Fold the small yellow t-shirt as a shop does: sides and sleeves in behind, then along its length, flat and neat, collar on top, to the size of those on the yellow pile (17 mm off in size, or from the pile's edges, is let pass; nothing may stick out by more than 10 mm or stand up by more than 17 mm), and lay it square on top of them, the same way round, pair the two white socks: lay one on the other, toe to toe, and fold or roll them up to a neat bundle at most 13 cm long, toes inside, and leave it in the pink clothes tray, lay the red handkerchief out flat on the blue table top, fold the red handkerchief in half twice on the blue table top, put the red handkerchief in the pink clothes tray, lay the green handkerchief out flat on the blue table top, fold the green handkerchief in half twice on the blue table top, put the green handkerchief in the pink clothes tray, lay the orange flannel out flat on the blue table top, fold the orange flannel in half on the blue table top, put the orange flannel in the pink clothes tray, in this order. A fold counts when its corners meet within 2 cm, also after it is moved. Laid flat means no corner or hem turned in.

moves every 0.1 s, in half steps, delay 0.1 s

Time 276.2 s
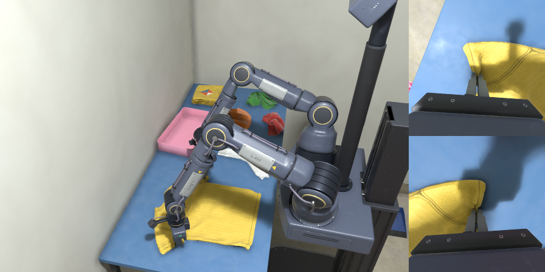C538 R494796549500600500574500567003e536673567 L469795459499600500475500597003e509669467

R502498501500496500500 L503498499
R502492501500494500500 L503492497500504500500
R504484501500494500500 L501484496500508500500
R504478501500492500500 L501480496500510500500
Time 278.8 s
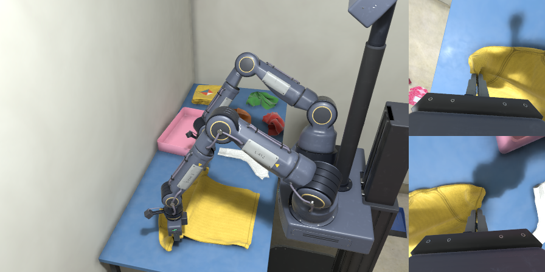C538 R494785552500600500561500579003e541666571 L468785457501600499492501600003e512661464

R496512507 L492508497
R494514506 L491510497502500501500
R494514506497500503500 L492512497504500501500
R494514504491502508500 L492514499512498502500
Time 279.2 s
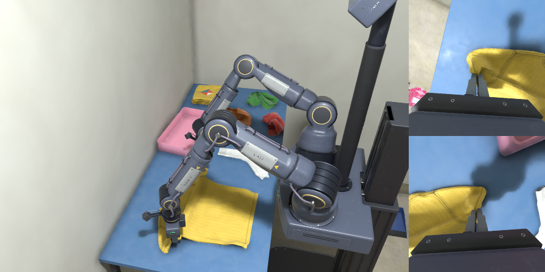C538 R493788553500600499561501579003e540669572 L466787456500600501492499600003e510663462

R494514504485506512500 L492514499520496503500
R493514502482508515500 L491514501524494504500
R493514502482506517500 L491514501524492504500
R495514503482506515500 L491512501522492503500
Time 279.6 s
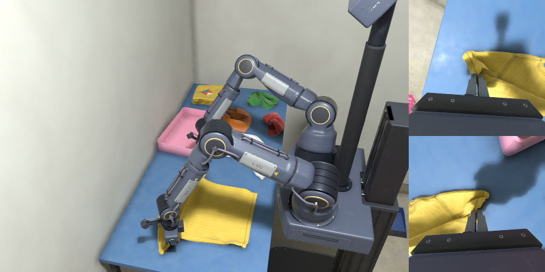C538 R491791554489599488564516575003e543672580 L464791457498599517488483598003e506666449

R494512504485506514500 L494512500520494503500
R497510503488504511500 L496508501516496503500
R499506502491502508500 L498506499512498502500
R499502502494502504500
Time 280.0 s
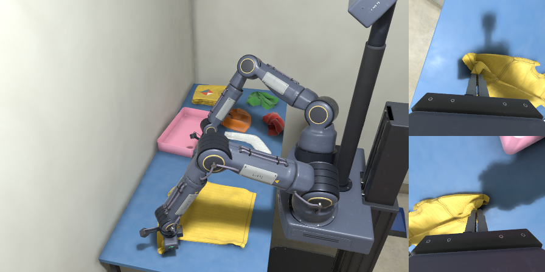C538 R490794554481596479564528571003e546676586 L463793457496596528485471595003e505668439

hold
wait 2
R503498499500500500525 L503498499500500500525
hold
hold
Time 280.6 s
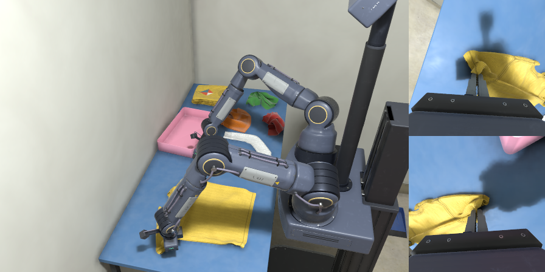C538 R490794554480596478564529571003e547676587 L463793457496596529485470594003e504669438

hold
hold
hold
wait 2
R503482505 L499482496
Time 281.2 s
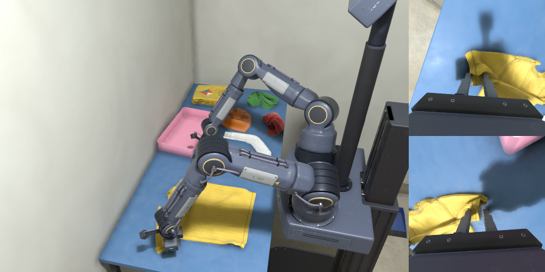C538 R490794554480596478564529571028e547676587 L463793457496596529485470594028e504669438

R502466511500500500503 L494466492502498501503
R501452515500500500503 L491452489
R499448515500502500500e521476511 L492448487500498500500
R494460511501514498500e511478499 L490460492497488497500
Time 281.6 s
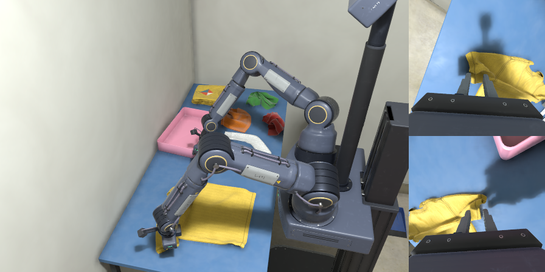C538 R489786557480596478564529571028e551671589 L461785455495595530484470594028e507663437

R492478506500526494500 L490478499496474494505
R489484502501532492500 L489486502496468494500
R491486503503532492503 L491488503496466494500
R489486502503532492500 L491488503494466494500
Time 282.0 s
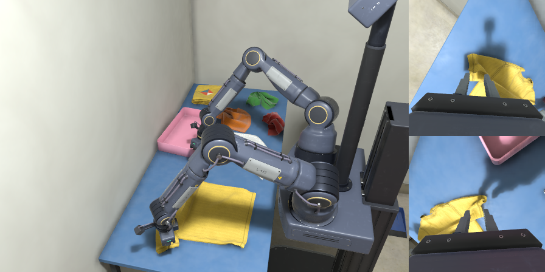C538 R487781558481597482578526557034e549666584 L459781454494596526466473590033e509660443

R489488501500532494500 L490488505494466494500
R487490500500534494500 L489490507495466496500
R488490498503534492503 L491490508495468496504
R487490496503532492500 L490492509494468494500e502510549
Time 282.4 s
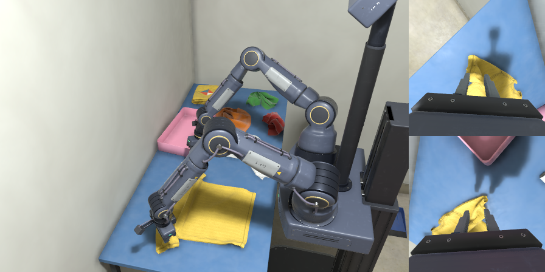C538 R485779558482598487590521537037e546663578 L456779456492598520444479580033e510660451

R485490493501532492500 L490492511494466494505e504512552
R485492493501532492500 L491492514496466494500e504512546
R485492489503532492500 L492492516496466494500
R484492486503532492500 L492494518496468494500
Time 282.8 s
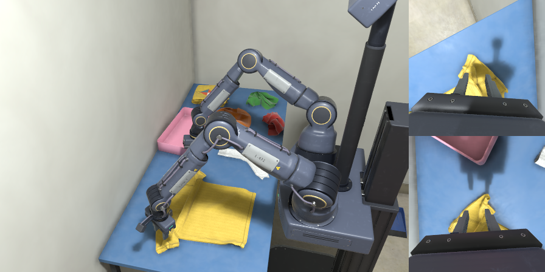C538 R481778557486599492598515515037e543662571 L454777458492599515425485564038e511662461

R480494483500532494504 L490496522496468494500
R479494480500532494500 L492496525494468494503
R480496477503532492505 L493494527494468494504
R477494473503532492500 L495496532496466494500
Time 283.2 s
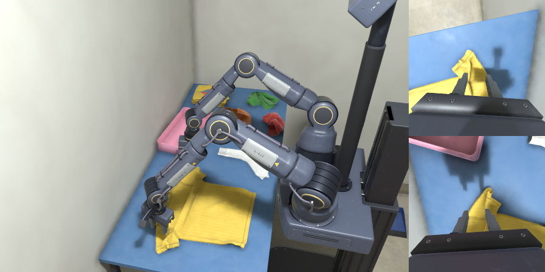C538 R477776553490599496599510491042e538664563 L452776463494599509411491545042e512665470

R478496471501532492500 L495496534496466494500
R475496466500532494500 L495496540494466494500
R475498462502532494500e478528465 L495498545494468494500
R473498461502530494503e479532463 L498498544496470494503
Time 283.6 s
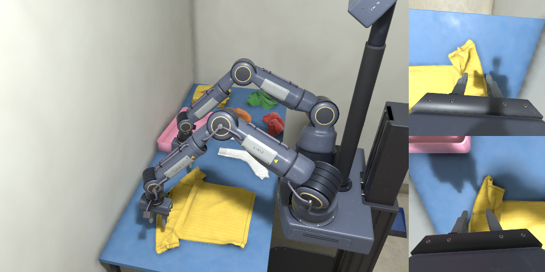C538 R471776547495600498595504468042e534668554 L450776471497600504402497522042e514670478

R475498462502528494500 L498498544497472497500
R480498466502522494500 L499498535497478497500
R487498477501516496500 L500498525497484497500
R494498487 L502498513
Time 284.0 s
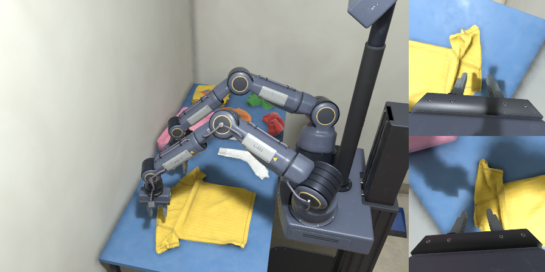C538 R466776539500600500587501451045e531673547 L449776480500600501400500504045e516675483

L503498505500498500500
hold
hold
R502506501 L500506500
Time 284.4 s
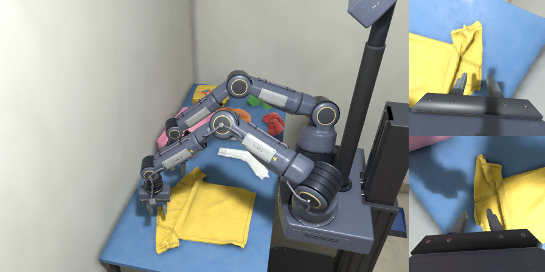C538 R465776538500600501586500449045e531673547 L449776481500600500400500501045e516675484

R501516503 L498516499
R501528503 L496526499
R503534505 L497534497
R503542505 L496542499
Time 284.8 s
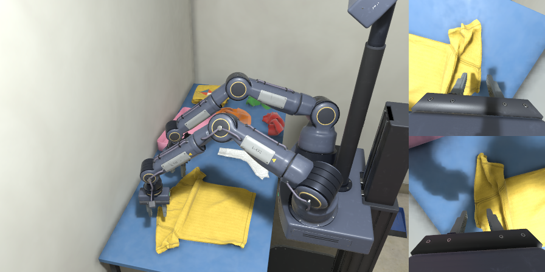C538 R465782539500600500586500449045e529677547 L448782481501600500400501501045e514679483

R501542504 L494544500
R503542505 L494542498
R503538505 L496538499
R501530503 L496528499
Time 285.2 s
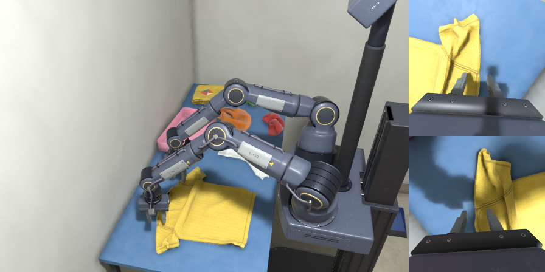C538 R465790540500600500586500449045e528684547 L447790481501600500400501502045e511687482

R502520501 L498520499
R502508501 L500508500
hold
L503498499
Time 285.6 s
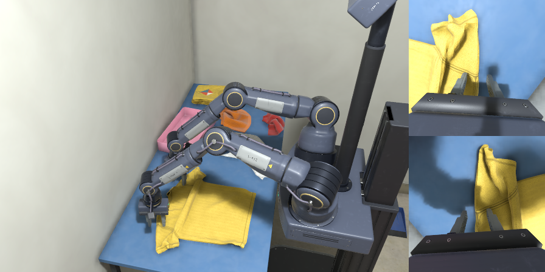C538 R465793540500600500586500449045e527686547 L446793480500600500400500502045e511689481

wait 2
R502500501 L503500499
R502504501 L503504499
R503506499 L503506499
R503506499 L502506501
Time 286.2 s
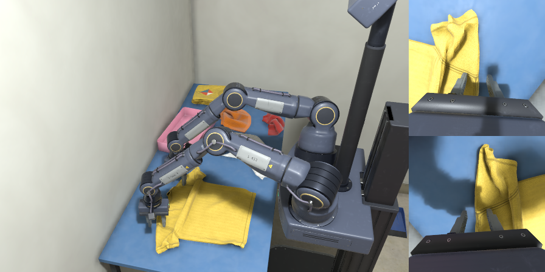C538 R465795540500600500586500449045e527687547 L446795480500600500400500502045e510690481

R502504501 L502504501
R502504501 L502504501
R502504501 L502504501
R503504499 L502506501
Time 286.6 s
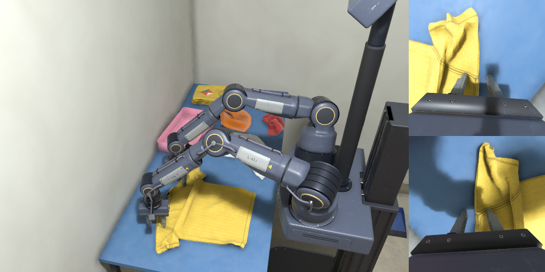C538 R465796540500600500586500449045e527688547 L446795480500600500400500502045e510691481

R503506499
hold
hold
hold
hold
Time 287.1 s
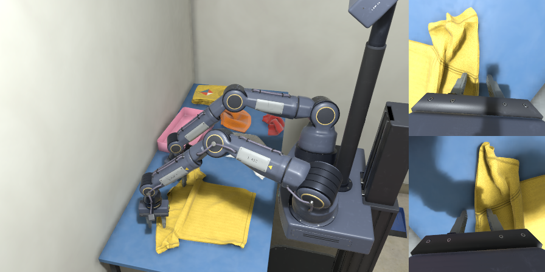C538 R465796540500600500586500449045e527688547 L446795480501600500400501502045e510691481

R503504499500500500497 L503506499499498502496
hold
R504504499500500500493 L504504501502500501493
hold
hold
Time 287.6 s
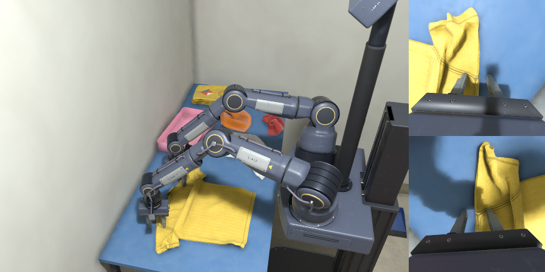C538 R465796540501600500586499449039e527688547 L447795480501600501400501501039e510691481

L503504499499500502500
R503504499501500503497 L503504499499500502496
hold
R504504499500500500496 L503504499499500502497
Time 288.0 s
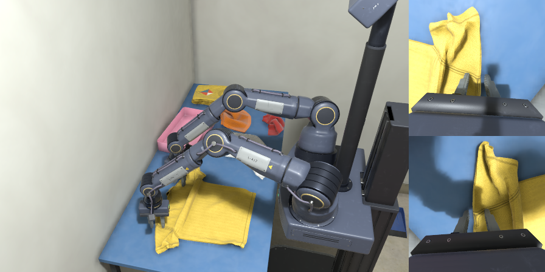C538 R466796540500600500586500449035e527688547 L447795480501600501400501501034e510691481

R504504499500500500500
R504504499500500500497 L504504499500500500496
hold
R503504499502500501496 L504504499500500500497
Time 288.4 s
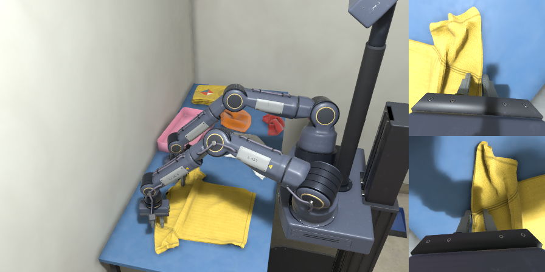C538 R466796540500600500586500449028e527688547 L447795480501600500400501501027e510691481

hold
R504506499
R504504499
hold
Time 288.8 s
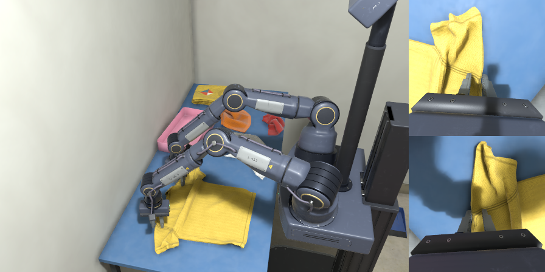C538 R466796540500600500586500449024e527688546 L447795480501600500400501501024e510691481

L504506499
hold
L503504499
R503506499
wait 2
R504504499
L504506499
hold
L504504499
R503506499
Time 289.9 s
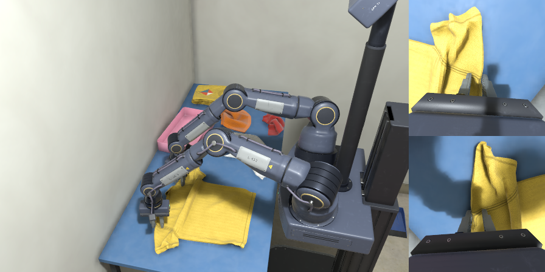C538 R466796540500600500586500449024e527688546 L447795480501600500400501501024e510690481

R503506499500500500497 L503504499500500500497
R504504499 L504504499
hold
L504506499
L503506499499500502497
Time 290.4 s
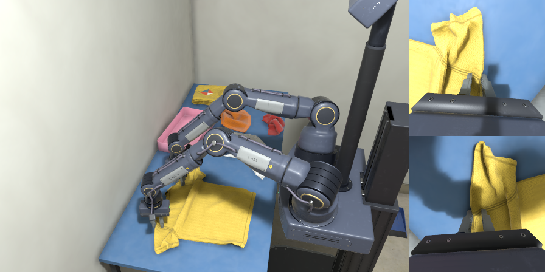C538 R466796540500600500586500449021e527688546 L447795480501600500400501501021e510690481

L503504499
R503506499500500500497 L503504499500500500497
hold
R504504499500500500497
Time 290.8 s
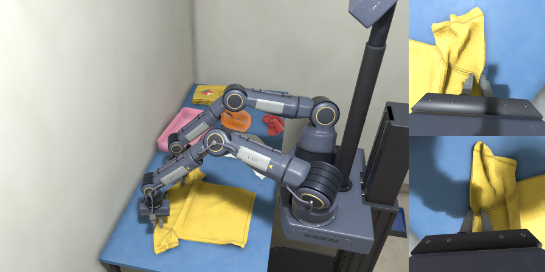C538 R466796540500600500586500449018e527688546 L447795480501600500400501501016e510690481

hold
R504504499501500503497 L504506499500500500497
L504506499499500502508
R503506499500500500500 L504504499
